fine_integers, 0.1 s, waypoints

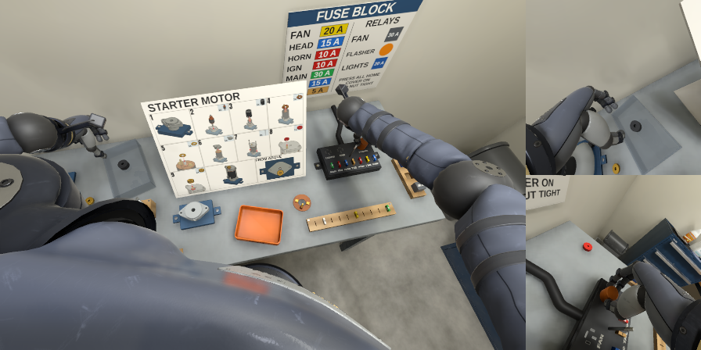R 655 -104 57, 3 -4 -100, 58 -81 5, 20, tips 15 29 124, 25 65 126, 3 63 125, -10 43 55, -22 42 51. L 279 573 160, 0 0 -100, -75 -66 0, 44, tips 15 -17 124, 23 -77 125, 6 -76 125, -10 -40 66, -21 -39 60. Base. Head 23 63. Camera 109 25 708, 42 18 -89, 39 -92 0
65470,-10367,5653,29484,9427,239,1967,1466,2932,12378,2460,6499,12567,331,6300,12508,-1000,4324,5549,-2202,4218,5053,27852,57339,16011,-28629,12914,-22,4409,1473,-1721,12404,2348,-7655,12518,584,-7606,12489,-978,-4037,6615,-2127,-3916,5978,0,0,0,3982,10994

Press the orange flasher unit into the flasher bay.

65381,-10403,5653,29452,9268,258,2712,1482,2503,12413,2555,6902,12586,323,6749,12560,-1013,4351,5541,-2129,4129,5100,27823,57327,16085,-28624,12913,-25,4426,1452,-1703,12402,2345,-7660,12516,581,-7526,12537,-982,-4042,6655,-2068,-3873,5985,11,0,2,3824,10880
